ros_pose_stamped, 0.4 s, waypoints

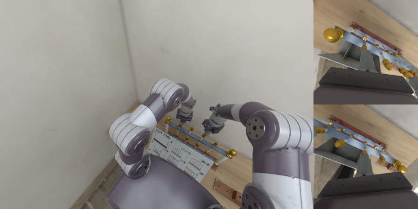R 436 -50 344, 2 0 -100, 60 -80 1, 0. L 435 115 314, 2 0 -100, 29 -96 1, 0. Base. Camera -1 42 970, 55 36 -75, 55 -84 0
right_pose: {position: {x: 0.4356, y: -0.0501, z: 0.3439}, orientation: {x: 0.949, y: 0.315, z: 0.008, w: 0.000}}
right_gripper: {position: 0.0000}
left_pose: {position: {x: 0.4349, y: 0.1149, z: 0.3139}, orientation: {x: 0.989, y: 0.149, z: 0.012, w: 0.003}}
left_gripper: {position: 0.0000}
base: {forward: 0.0000, left: 0.0000, turn_left: 0.000}

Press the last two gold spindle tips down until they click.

right_pose: {position: {x: 0.4372, y: -0.0539, z: 0.3632}, orientation: {x: 0.949, y: 0.315, z: -0.001, w: 0.001}}
right_gripper: {position: 0.0400}
left_pose: {position: {x: 0.4357, y: 0.1196, z: 0.3422}, orientation: {x: 0.989, y: 0.149, z: 0.003, w: 0.004}}
left_gripper: {position: 0.0400}
base: {forward: -0.0001, left: 0.0001, turn_left: 0.000}
